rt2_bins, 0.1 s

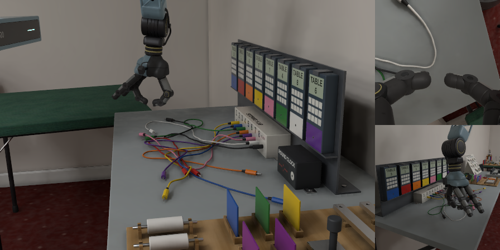R 503 318 68, -12 5 -99, -93 35 13, 19, tips 0 -22 157, 30 125 157, 0 20 160, -30 124 157. Base. Camera 705 -1193 411, -5 96 -27, 100 4 -3

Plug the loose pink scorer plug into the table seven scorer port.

0 129 107 128 128 127 137 223 128 128 128 128 128 128 128 128 128 128 128 128 128 128 128
